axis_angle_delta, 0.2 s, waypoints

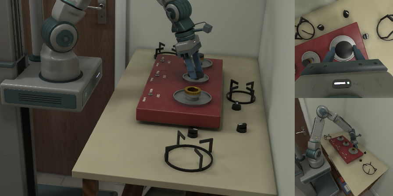R 567 -64 992, 34 -10 -93, -28 -96 0, 56. Base. Camera 597 -1652 1627, -11 90 -42, 99 14 3

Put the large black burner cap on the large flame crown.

position: -0.7 1.3 -0.8; rotation: 0.75 0.66 -0.03 0.1; gripper: 4.6
base: 0.0 0.0 0.0
